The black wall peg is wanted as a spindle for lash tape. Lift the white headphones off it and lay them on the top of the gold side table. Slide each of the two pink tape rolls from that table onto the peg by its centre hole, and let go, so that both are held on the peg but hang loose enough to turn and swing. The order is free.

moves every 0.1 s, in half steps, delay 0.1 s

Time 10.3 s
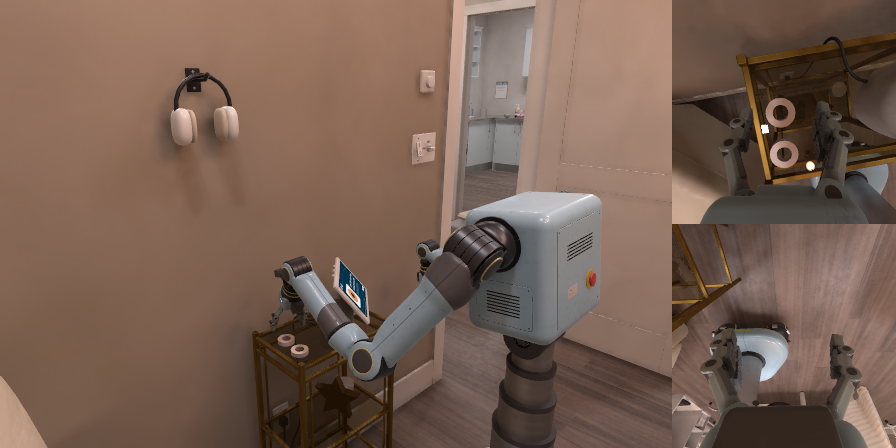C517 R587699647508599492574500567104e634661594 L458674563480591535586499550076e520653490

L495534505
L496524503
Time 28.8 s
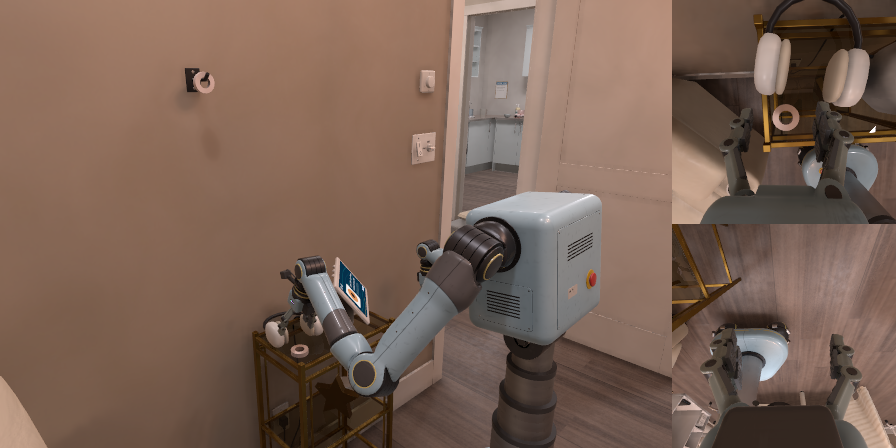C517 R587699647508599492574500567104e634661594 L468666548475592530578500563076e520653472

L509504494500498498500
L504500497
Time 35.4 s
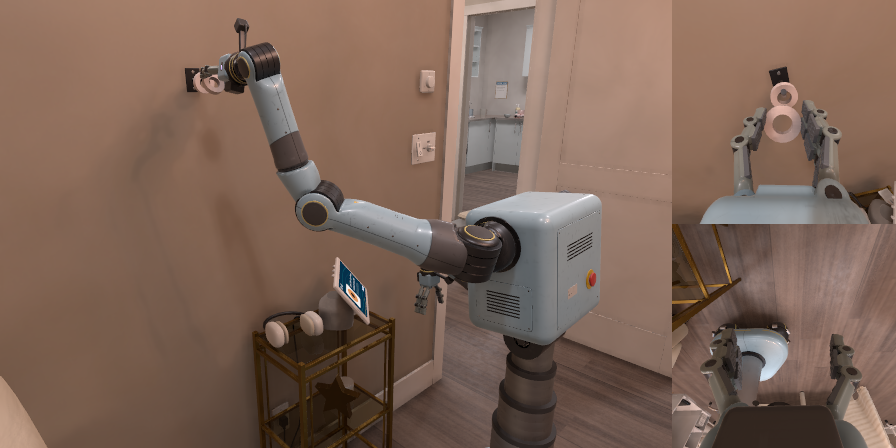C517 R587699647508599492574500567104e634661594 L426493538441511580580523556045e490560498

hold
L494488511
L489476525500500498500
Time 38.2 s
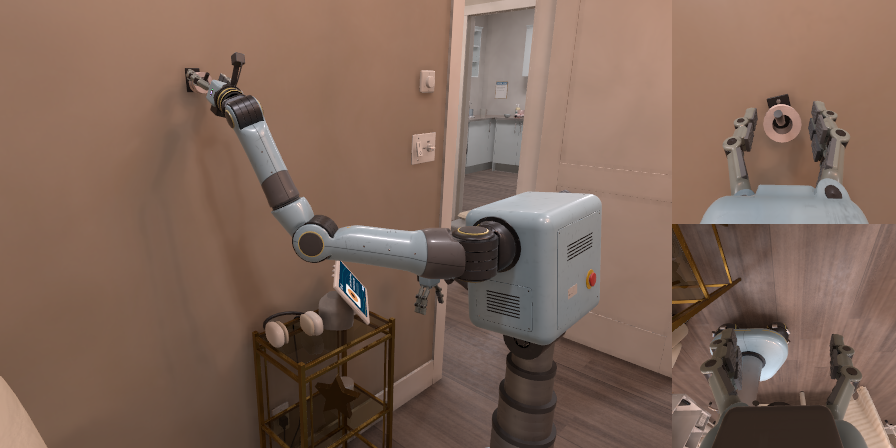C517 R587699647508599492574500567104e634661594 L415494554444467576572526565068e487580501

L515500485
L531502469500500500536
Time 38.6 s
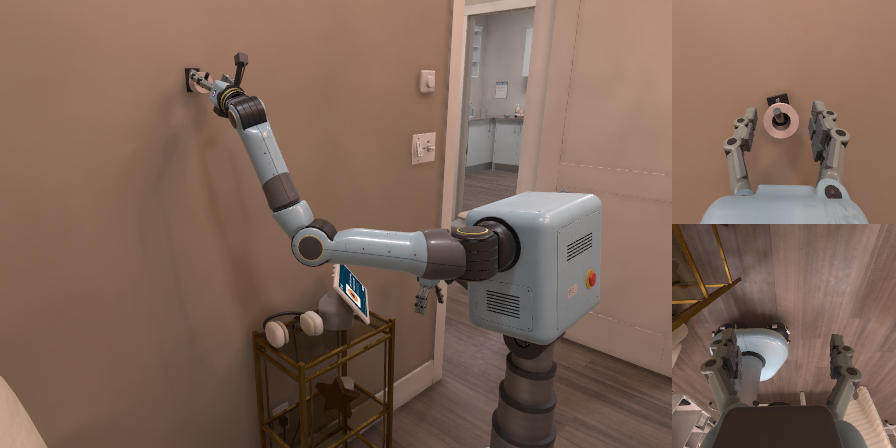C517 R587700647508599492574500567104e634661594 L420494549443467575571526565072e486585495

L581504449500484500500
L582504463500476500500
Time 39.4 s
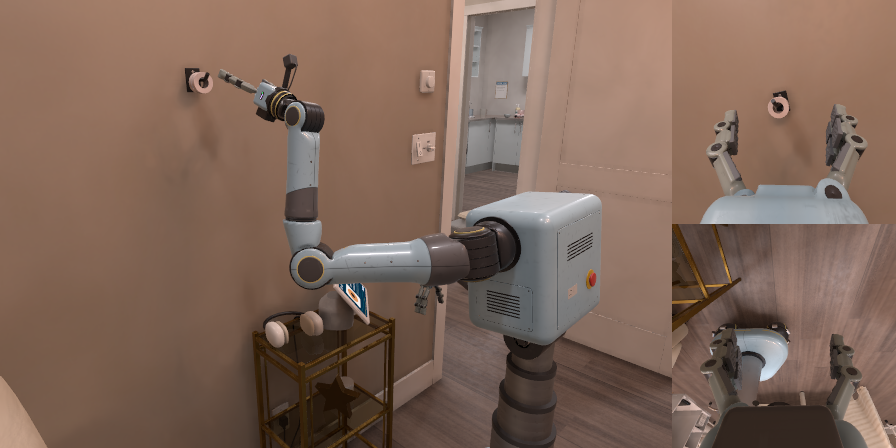C517 R587699647508599492574500567104e634661594 L441495538430467563557526578104e486592489

hold
hold
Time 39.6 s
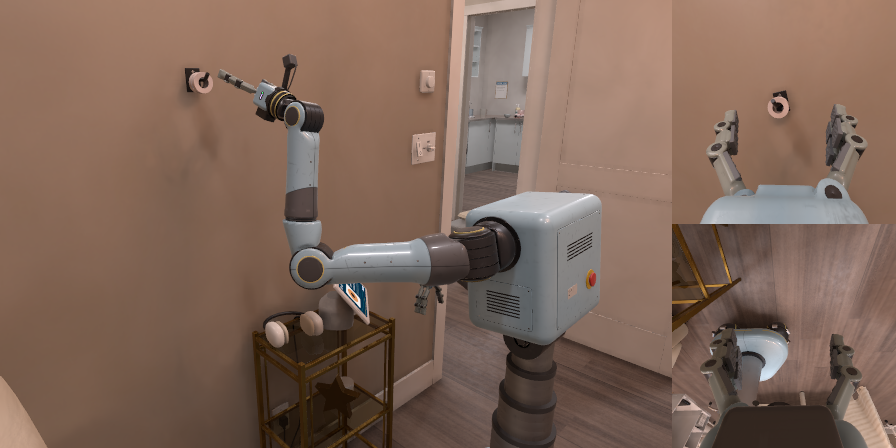C517 R587699647508599492574500567104e634661594 L441495538430467563558526578104e486592489

hold
hold
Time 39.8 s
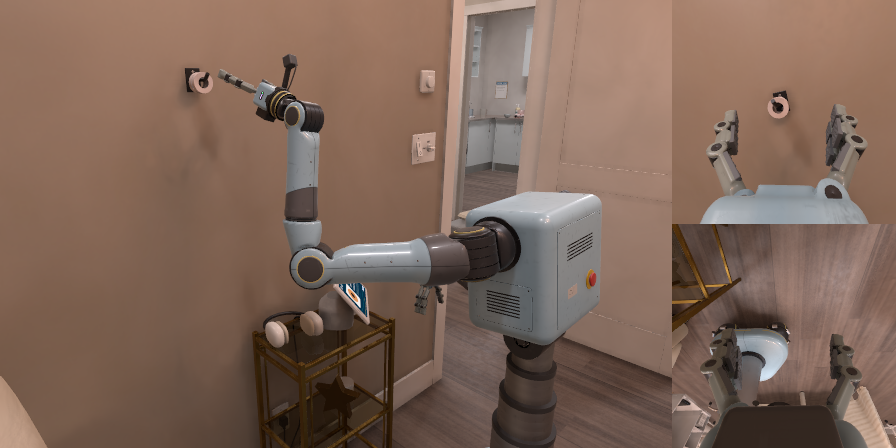C517 R587699647508599492574500567104e634661594 L441495538430467563558526577104e486592489

hold
hold
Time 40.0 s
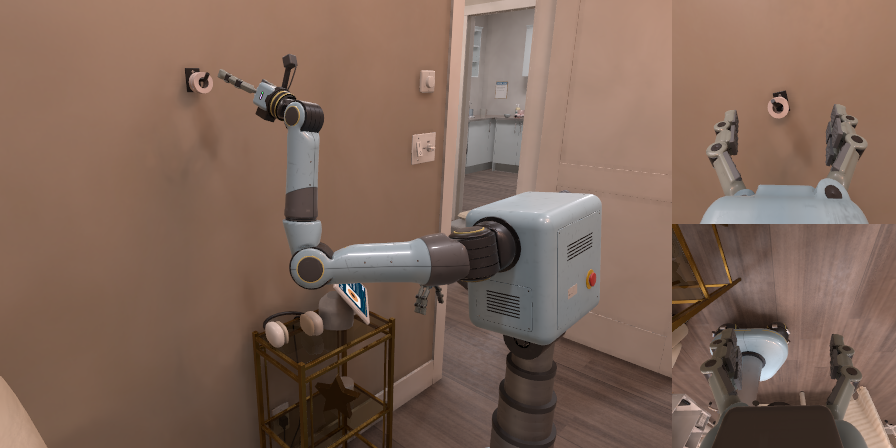C517 R587699647508599492574500567104e634661594 L441495538430467563558526577104e486592489

hold
hold
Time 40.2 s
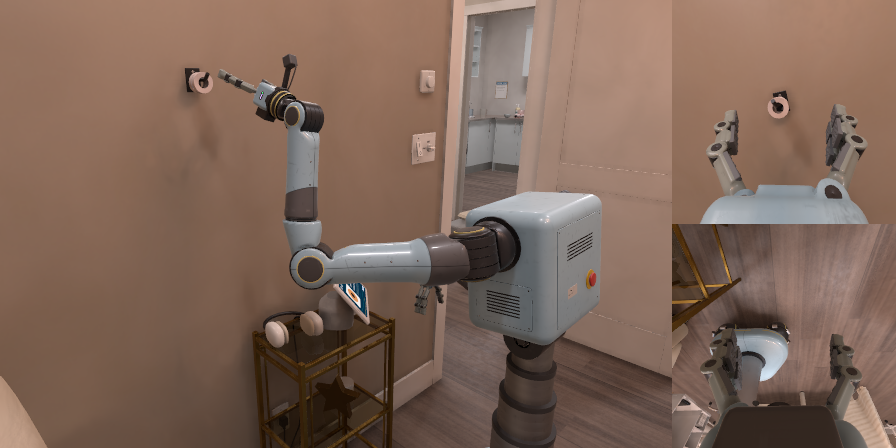C517 R587699647508599492574500567104e634661594 L441495538430467563558526577104e486592489

done
